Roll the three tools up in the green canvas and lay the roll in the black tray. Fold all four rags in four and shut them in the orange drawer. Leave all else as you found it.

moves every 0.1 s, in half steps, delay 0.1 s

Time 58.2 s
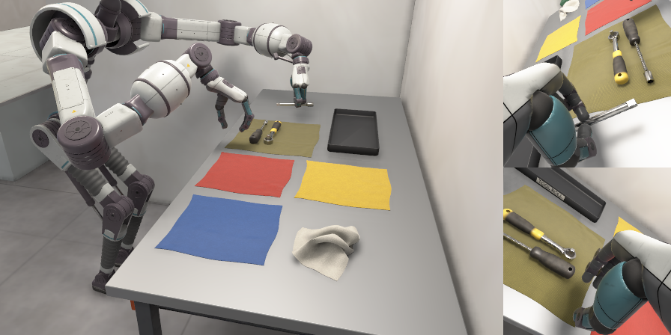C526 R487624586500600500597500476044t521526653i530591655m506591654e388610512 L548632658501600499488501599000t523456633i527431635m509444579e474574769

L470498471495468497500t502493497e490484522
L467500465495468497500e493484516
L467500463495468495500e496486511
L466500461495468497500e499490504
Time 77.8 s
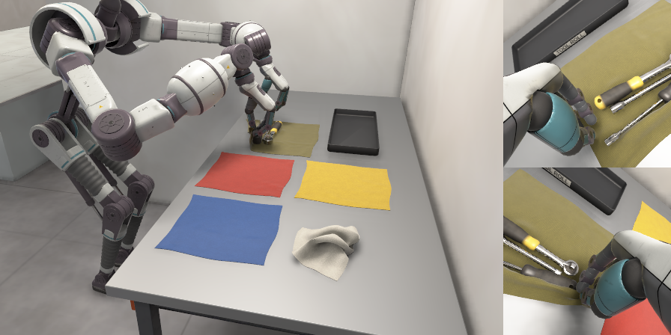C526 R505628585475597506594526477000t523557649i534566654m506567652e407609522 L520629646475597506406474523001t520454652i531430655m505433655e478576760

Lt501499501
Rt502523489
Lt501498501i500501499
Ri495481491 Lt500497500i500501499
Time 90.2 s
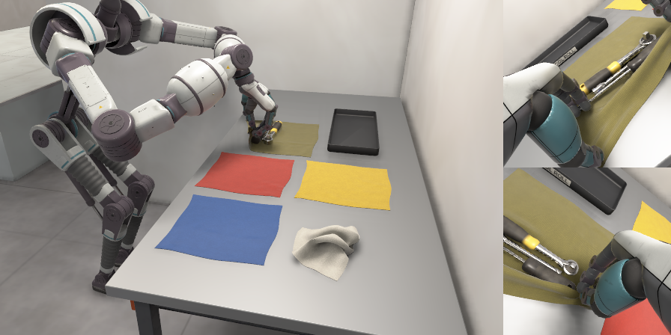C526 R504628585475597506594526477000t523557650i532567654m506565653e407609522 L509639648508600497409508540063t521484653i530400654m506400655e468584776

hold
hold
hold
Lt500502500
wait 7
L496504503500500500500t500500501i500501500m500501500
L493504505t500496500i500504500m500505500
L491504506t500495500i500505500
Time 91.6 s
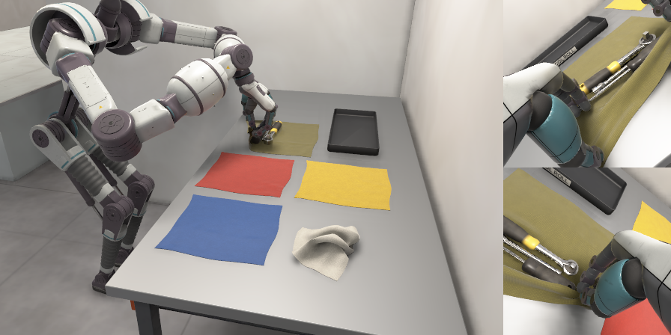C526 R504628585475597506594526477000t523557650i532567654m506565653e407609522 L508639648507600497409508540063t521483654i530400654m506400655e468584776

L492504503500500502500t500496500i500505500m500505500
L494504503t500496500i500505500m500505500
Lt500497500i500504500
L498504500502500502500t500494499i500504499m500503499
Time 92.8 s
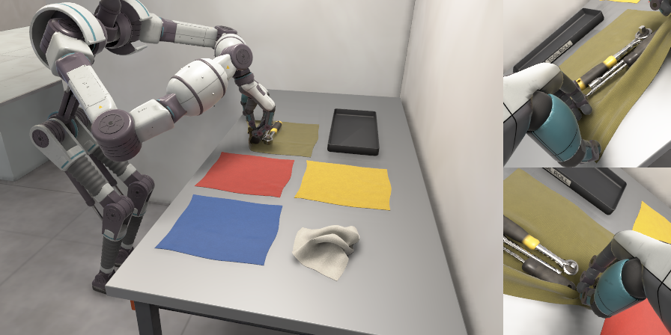C526 R504628585475597506594526477000t523557650i532567654m506565653e407609522 L507640649501600499409502541045t521474653i530408655m506408654e468583776

Lt501492499i500505499m500504500
Lt500494500i500504499m500502500
Lt500495500i500503500m500503500
L502508500t500498500
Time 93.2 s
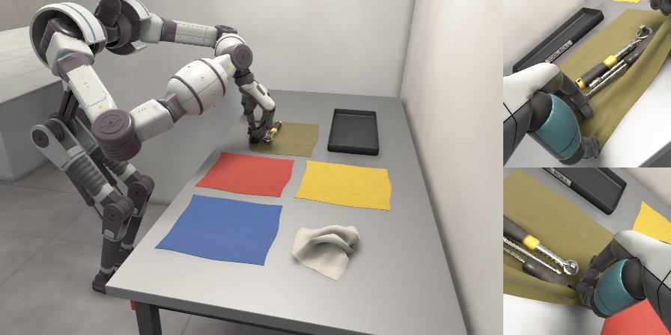C526 R504628585475597506594526477000t523557650i532567654m506565653e407609522 L507640649501600499409502541036t522468652i530413654m506411654e468583776

L504508499t500495499i500503499m500503499
Lt501496500i500503500
L504508499t501494499i500504499m500503499
L504506499t501493499i500505499m500504500
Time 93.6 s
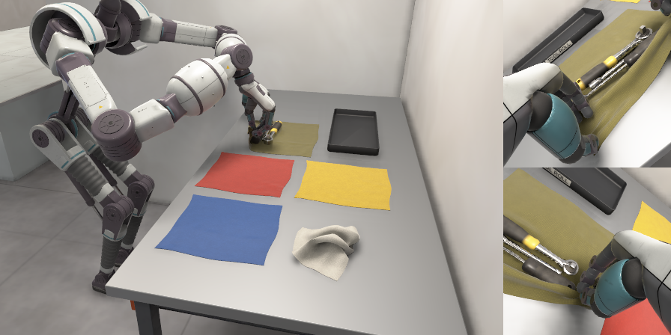C526 R504628585475597506594526477000t523557650i532567654m506565653e407609522 L507640649501600499409502541029t521464652i530416654m506414653e469583776

L506506499t501489497i500508498m500505499
Lt501490498m500505500
L504504499t501489497i500507498m500505499
Lt500494499i500505500m500504500
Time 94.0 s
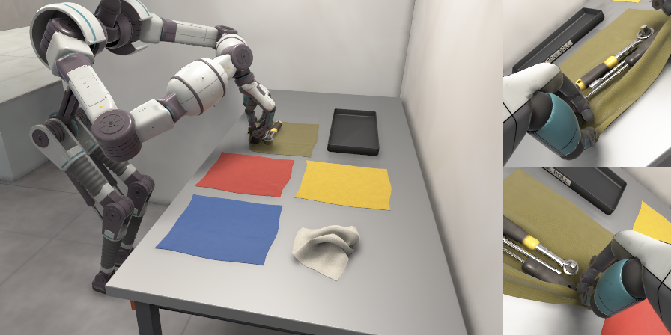C526 R504628585475597506594526477000t523557650i532567654m506565653e407609522 L508641649502600499409502541010t523453649i530424652m506420653e469583775

L504502497t500495499i500505500m500504500
Lt500499500
L504502497t500499500m500503500
L504502499t500501501
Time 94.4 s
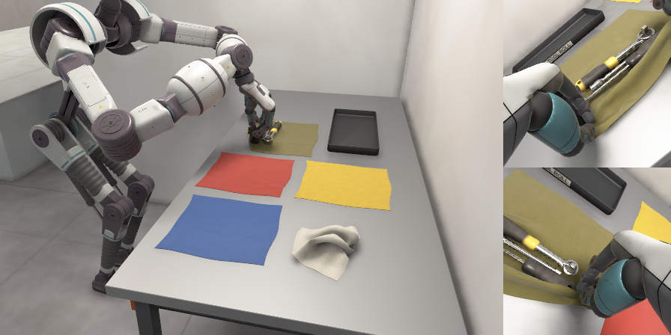C526 R504628585475597506594526477000t523557650i532567654m506565653e407609522 L509641648502600499409502541001t523448649i530429652m506425652e469583775

L504502499t500498500i500502500
Lt500498500
L504502497t500493498i500504499m500503500
Li500504499
L506502497t501486495i499509497m500505499
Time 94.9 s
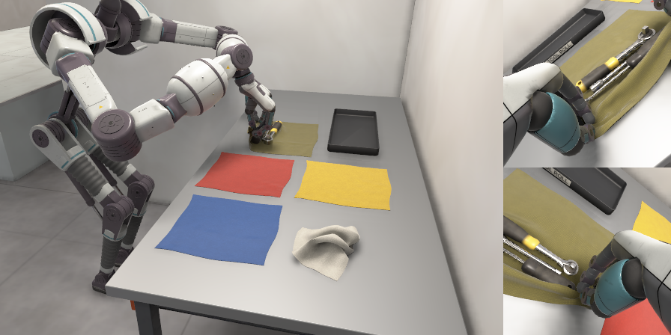C526 R504628585475597506594526477000t523557650i532567654m506565653e407609522 L509641648502600499409502541000t523448649i530431652m506427652e469583775

L508502497t503480492i499514495m500507498
L509502496t503479491i499515494m500507498
Li500516493m500506498
Lt504482492i500515494m500506498
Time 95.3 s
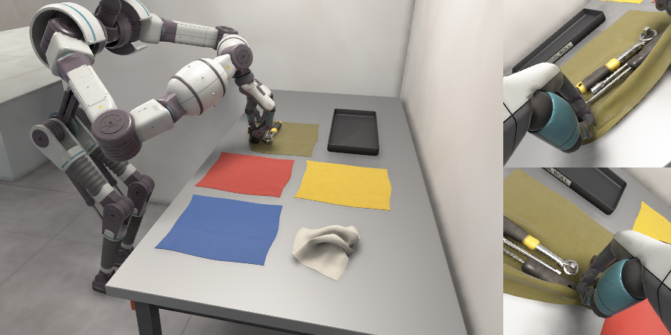C526 R504628585475597506594526477000t523557650i532567654m506565653e407609522 L510641648502600499409502541000t522442648i529433652m506432652e469584774

Li500516494
Lt504481491m501506497
Lt504480491i499518493m501507497
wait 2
Lt504479490i499518492m501507497
Lm501508497
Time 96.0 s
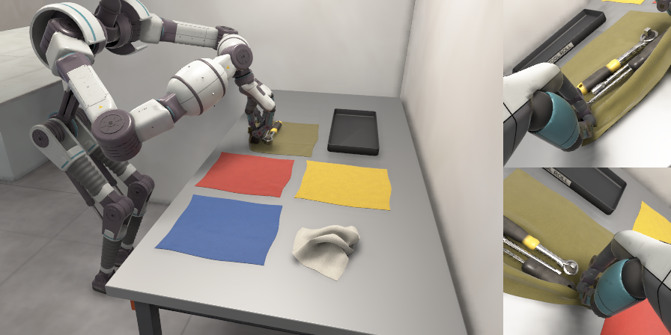C526 R504628585475597506594526477000t523557650i532567654m506565653e407609522 L511641647502600499409502541000t521443649i530432653m506434653e469583774

Li499519492
hold
Lt504478490
hold
Li501520491
L502498500502498502500t504477489m500508496
L502492500t504477489
L502486498500498502500
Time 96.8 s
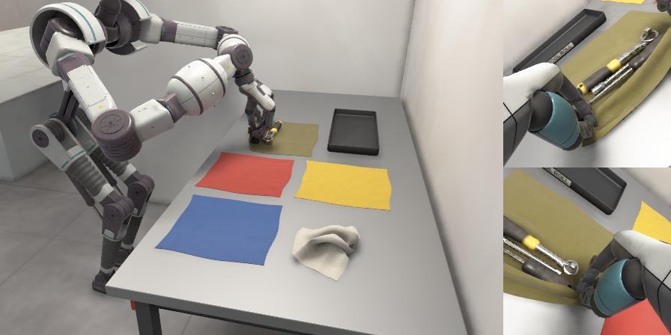C526 R504628585475597506594526477000t523557650i532567654m506565653e407609522 L511640648502600499408502540000t522442649i532433654m506434653e470583774

L500484500500498502500
L500484500501496504500
L500486500
L502488498503498504500
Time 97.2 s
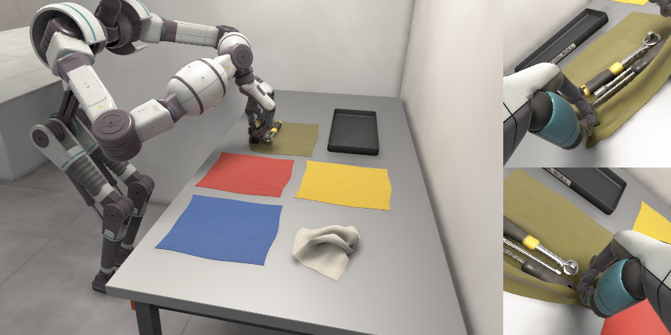C526 R504628585475597506594526477000t523557650i532567654m506565653e407609522 L511637647500600500408500539000t522441649i533433654m506438651e470582773

L502488498503498504500
L504486497503496506500e510484488
L506486499503496506500
L508488497503496508500
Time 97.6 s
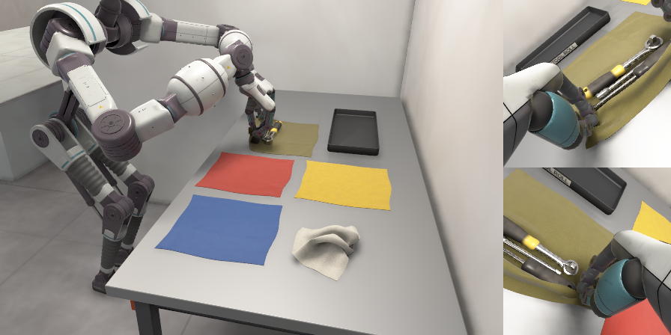C526 R504628585475597506594526477000t523557650i532567654m506565653e407609522 L511635647497600501407497537000t522441649i533433654m506438651e472580771

L509490494503496508500
L513490494503494508500
L515490495503494508500
L515490493503496508500
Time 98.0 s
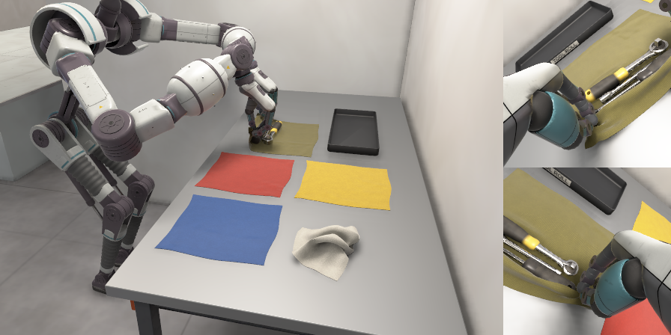C526 R504628585475597506594526477000t523557650i532567654m506565653e407609522 L513633646492600503406491533000t522441649i533433654m506439651e474578768

L515492493501496508500
L509494496
hold
hold
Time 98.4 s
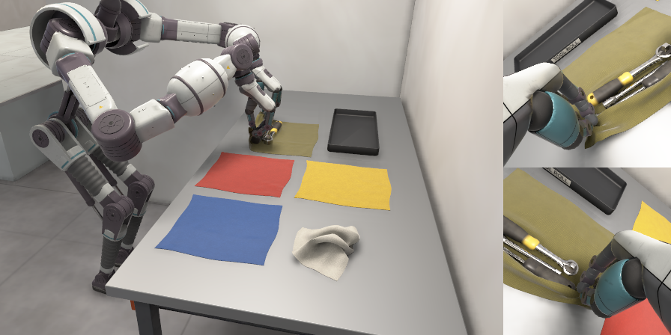C526 R504628585475597506594526477000t523557650i532567654m506565653e407609522 L515631645487599504406486530000t522441649i533433654m506439651e476577765

hold
hold
hold
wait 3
L502500500502500502500
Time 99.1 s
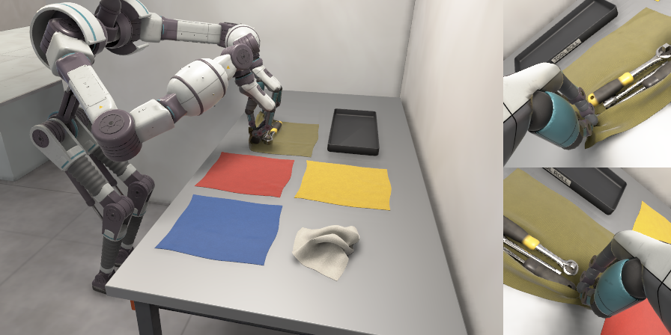C526 R504628585475597506594526477000t523557650i532567654m506565653e407609522 L515631645487599504406486531000t522441649i533433654m506439651e476577765

R504500499500500502500 L512498498503496506500
R508500497501500506500 L522494496504494511500
R509500496501500506500 L526492495504494513500
R511500496501500506500 L526492495504494513500
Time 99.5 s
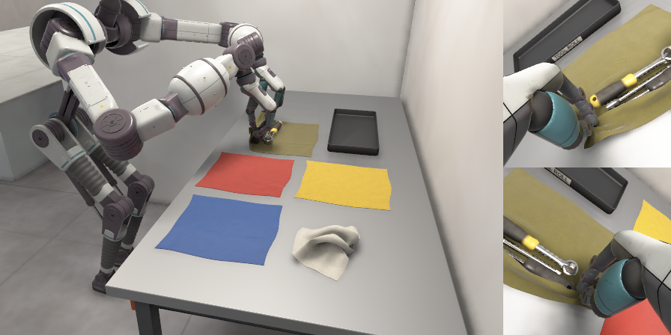C526 R505628585472596506593528477000t523557650i532567654m506565653e408609523 L518630645481598506406480528000t522441649i533433654m506439651e477577763

R512500498503500506500 L523494494503494514500e512488475
R512500498503500506500 L521494494503494514500
R513500496501500508500 L524498496504496513500
R515502495502500512500 L524500496504498513500i496520491
